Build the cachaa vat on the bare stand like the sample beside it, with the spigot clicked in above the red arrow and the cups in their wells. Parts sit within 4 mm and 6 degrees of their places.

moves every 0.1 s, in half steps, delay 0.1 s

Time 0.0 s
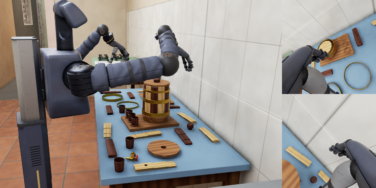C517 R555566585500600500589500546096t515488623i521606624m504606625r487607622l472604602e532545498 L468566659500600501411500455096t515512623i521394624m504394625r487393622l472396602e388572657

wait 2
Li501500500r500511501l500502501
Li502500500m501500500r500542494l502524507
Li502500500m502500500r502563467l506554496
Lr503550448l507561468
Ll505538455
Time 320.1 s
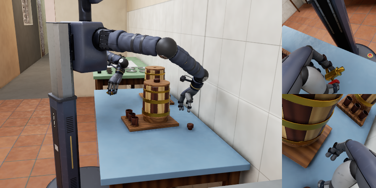C517 R569623584495598482460514590056t515511624i524582625m506582625r490540566l478539560e532533529 L452622668485599505534500594035t515482625i521441626m504424625r488448620l472438609e414557737

R518528439522494493500
R512522465512496495500
R505516484506498498500
R502508496502498498500
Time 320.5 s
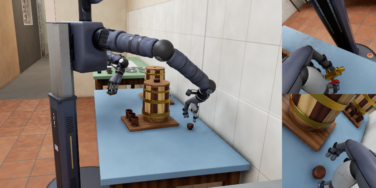C517 R573629570500600499456501590056t515511624i524582625m506582625r490540566l478539560e529535525 L453622668485599505534500594035t515482625i521441626m504424625r488448620l472438609e414557737

hold
hold
R498500502
Rt500503500i499497500m500497500
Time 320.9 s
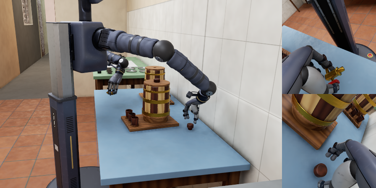C517 R573630569501600500455500589056t515511624i524582625m506582625r490540566l478539560e530535526 L452622668485599505534500594035t515482625i521441626m504424625r488448620l472438609e414557737

R500506502t500506500m500498500r500500499l500500499
R500512502t500503500m500498500r499500500l501500500
R498518504t501507500i500496500m500497500r500500499l501500499e509502511
R498524502t500499500i500499500m500499500r500500501l501500500e515506517
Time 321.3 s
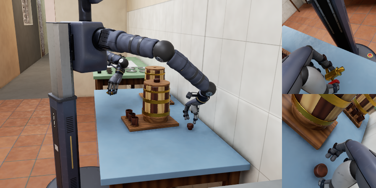C517 R573631570501600500455500590050t515515624i523580625m506580625r490540566l478539559e530536526 L452622668485599505534500594035t515482625i521441626m504424625r488448620l472438609e414557737

R500526502e511510515
R500526500e507514512
R500518500i500501500e504512508
R500512500e504512506
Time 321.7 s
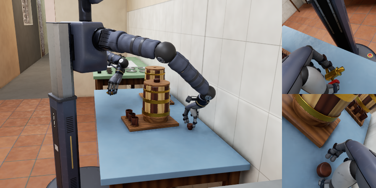C517 R573637570500600500455500589049t515515624i523578625m506579625r490540566l479539559e532537530 L453622668485599505534500594035t515482625i521441626m504424625r488448620l472438609e414557737

hold
R498502500
hold
hold
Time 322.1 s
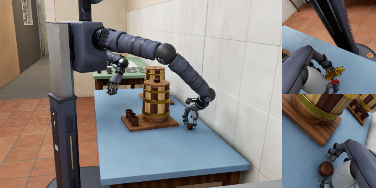C517 R573638570500600500455500589050t515514624i523579625m506579625r490540566l479539559e532539530 L453622668485599505534500594035t515482625i521441626m504424625r488448620l472438609e414557737

R500500500500500502500t500505500i500495500m500495500 L500502494502494502500
L497504488504488504500
Rt500505500i500495500m500495500 L497506480506480508500
Rt500504500i500495500m500495500 L496508474509470509500
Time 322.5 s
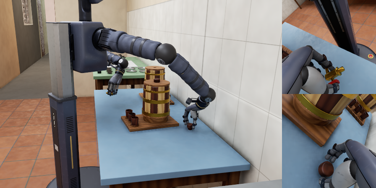C517 R573638570500600500455500589042t515518624i523575625m506575625r490540566l479539559e533539531 L452623667482598507528499596035t515482625i521441626m504424625r488448620l472438609e414558737

Rt500504500i500495500m500495500 L494508466511460513500
Rt500504500i500496500m500495500 L494508462513454515500
Rt500504500i500495500m500495500 L496506464513452517500
R500498500t500499500i500496500m500498500 L498504466511452517500e506504496
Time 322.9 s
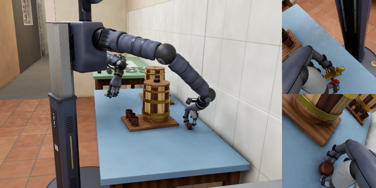C517 R573638570500600500455500589032t515522625i523569625m506569625r490540566l479539559e533539531 L451624659470595508499492600035t515482625i521441626m504424625r488448620l472438609e415560735

R500496500t500501500i501500500 L500500468509452517500e504504498
R500492500t501510498i500498499m500497499r500500499 L502498472507452520500e500506498
R498482500t502519496i499494499m500493498r500500497l500500498 L503496476505450520500e494506498
R498470504t502523494i498490497m500490496 L505494480505450520500e492504500
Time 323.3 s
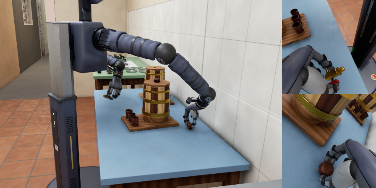C517 R573637570500600500455500589030t515523624i524568625m506568625r490540566l479539559e532538530 L451624653455589500466483592035t515482625i521441626m504424625r488448620l472438609e416562735

R493456514500504500500t501521494r500500497l501500497 L505492484503452520500e490504501
R488444529500510500500t501521494i499488497m499488496r500500497 L507490488501452522500e490504501
R479436549500516500500r500500497l501501497 L511490491501452522500
R472430566500520500500r500500497 L512490495501452522500
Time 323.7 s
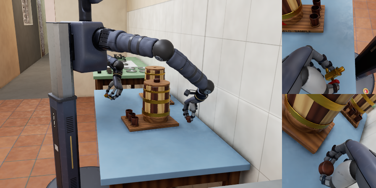C517 R572627574500600500460500592028t515524624i524568625m506568625r490540562l479539556e529534525 L452622649444581484439473575035t515482625i521441626m504424625r488448620l472438609e414562735

R469428580500524500500 L512488499499452522500
R465428590500526500500r500501497l500500498 L514488503497452524500
R464430596500528500500 L517490509497454524500
R464432598502530500500 L519490515497454524500
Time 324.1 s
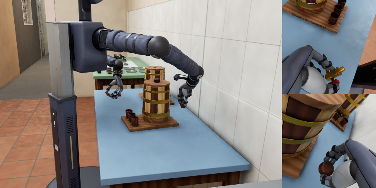C517 R564612592501600499476501597028t515524624i524567625m506568625r490540559l479540553e524531519 L454619648441571462422462550035t515482625i521441626m504424625r488448620l472438609e410563736

R464436600502530502500r500501498l500501499 L521490519495454524500
R464436600500528502500 L523490523494454526500
R466438602500528502500 L524490527494454526500e481488509
R466442604502530500500r499501499l500501499 L524492533492456527500
